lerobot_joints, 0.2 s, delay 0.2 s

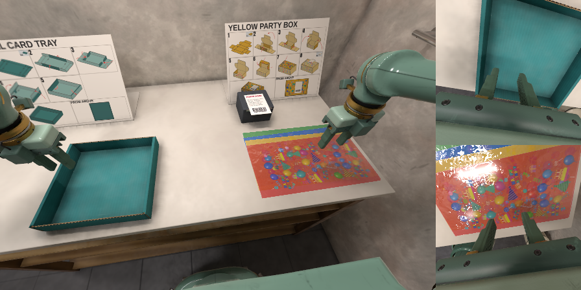R joints 107 75 -104 116 118 -100 68, 427 -374 901, -1 -1 -100, 6 -100 1, 48. L joints 87 70 -79 112 120 -109 76, 451 356 907, 0 0 -100, -2 -100 0, 35. Torso joints 266. Base. Head -8 53. Camera 170 -11 1293, 60 -8 -80, -14 -99 0
{"right_j1.pos": 106.7, "right_j2.pos": 75.1, "right_j3.pos": -103.6, "right_j4.pos": 116.1, "right_j5.pos": 118.4, "right_j6.pos": -100.0, "right_j7.pos": 68.5, "right_grip.pos": 43, "left_j1.pos": 87.0, "left_j2.pos": 70.3, "left_j3.pos": -79.2, "left_j4.pos": 112.3, "left_j5.pos": 120.0, "left_j6.pos": -109.1, "left_j7.pos": 75.6, "left_grip.pos": 32, "t1.pos": 266.5, "forward.pos": 0.0, "left.pos": 0.0, "turn_left.pos": 0.0, "pan.pos": -7.9, "tilt.pos": 52.9}

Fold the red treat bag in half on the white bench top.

{"right_j1.pos": 104.5, "right_j2.pos": 74.3, "right_j3.pos": -103.9, "right_j4.pos": 115.4, "right_j5.pos": 115.8, "right_j6.pos": -97.4, "right_j7.pos": 67.7, "right_grip.pos": 43, "left_j1.pos": 86.9, "left_j2.pos": 70.3, "left_j3.pos": -79.2, "left_j4.pos": 112.2, "left_j5.pos": 119.9, "left_j6.pos": -109.0, "left_j7.pos": 75.4, "left_grip.pos": 32, "t1.pos": 266.5, "forward.pos": 0.0, "left.pos": 0.0, "turn_left.pos": 0.0, "pan.pos": -8.0, "tilt.pos": 53.0}
